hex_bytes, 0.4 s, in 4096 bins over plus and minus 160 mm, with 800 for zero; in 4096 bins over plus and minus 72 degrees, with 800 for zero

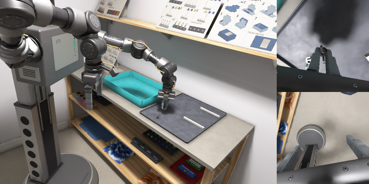R -140 386 685, 0 100 0, -13 0 -99, 110. L 239 674 1160, 1 100 1, 98 0 -22, 14. Base. Camera 733, 4 44 90, 100 -9 0

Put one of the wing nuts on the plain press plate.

800800800800800800000A224B94C18037FF745ED1800800800
